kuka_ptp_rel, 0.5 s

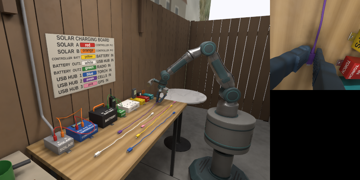R joints -32 25 106 -14 37 124, 533 273 40, 25 -1 -97, 96 14 25, 12. Torso joints 26. Base. Camera -200 1393 513, 65 -71 -27, -74 -67 0

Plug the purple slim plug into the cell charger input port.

PTP_REL {A1 3.30, A2 -6.79, A3 6.70, A4 6.79, A5 -11.03, A6 3.94}
GRIP(0.0)
